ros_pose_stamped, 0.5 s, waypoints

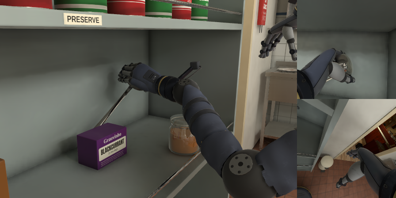R 387 -223 259, 0 0 -100, 91 -42 0, 96, tips 15 -12 123, 21 106 124, 4 106 125, -13 107 122, -28 104 102. L 762 58 180, 77 -50 -40, -62 -40 -68, 71, tips 15 -4 126, 21 -98 126, 4 -82 126, -12 -89 122, -27 -89 109. Camera 241 792 339, 53 -82 -24, -84 -54 0
right_pose: {position: {x: 0.3872, y: -0.2229, z: 0.2593}, orientation: {x: -0.844, y: -0.537, z: 0.000, w: 0.001}}
right_gripper: {position: 0.0960}
right_thumb: {thumb_x: 0.0149, thumb_y: -0.0120, thumb_z: 0.1231}
right_index: {index_x: 0.0211, index_y: 0.1056, index_z: 0.1242}
right_middle: {middle_x: 0.0040, middle_y: 0.1063, middle_z: 0.1253}
right_ring: {ring_x: -0.0125, ring_y: 0.1067, ring_z: 0.1216}
right_little: {little_x: -0.0281, little_y: 0.1044, little_z: 0.1022}
left_pose: {position: {x: 0.7623, y: 0.0581, z: 0.1803}, orientation: {x: -0.635, y: 0.545, z: -0.543, w: 0.070}}
left_gripper: {position: 0.0709}
left_thumb: {thumb_x: 0.0152, thumb_y: -0.0043, thumb_z: 0.1263}
left_index: {index_x: 0.0206, index_y: -0.0979, index_z: 0.1261}
left_middle: {middle_x: 0.0041, middle_y: -0.0824, middle_z: 0.1262}
left_ring: {ring_x: -0.0122, ring_y: -0.0887, ring_z: 0.1216}
left_little: {little_x: -0.0272, little_y: -0.0892, little_z: 0.1092}

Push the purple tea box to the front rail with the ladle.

right_pose: {position: {x: 0.3867, y: -0.2229, z: 0.2592}, orientation: {x: -0.844, y: -0.537, z: 0.000, w: 0.001}}
left_pose: {position: {x: 0.7292, y: 0.0725, z: 0.1703}, orientation: {x: -0.639, y: 0.544, z: -0.539, w: 0.075}}
left_gripper: {position: 0.0563}
left_thumb: {thumb_x: 0.0142, thumb_y: -0.0213, thumb_z: 0.1273}
left_index: {index_x: 0.0201, index_y: -0.0871, index_z: 0.1281}
left_middle: {middle_x: 0.0047, middle_y: -0.0713, middle_z: 0.1241}
left_ring: {ring_x: -0.0122, ring_y: -0.0889, ring_z: 0.1216}
left_little: {little_x: -0.0274, little_y: -0.0908, little_z: 0.1091}
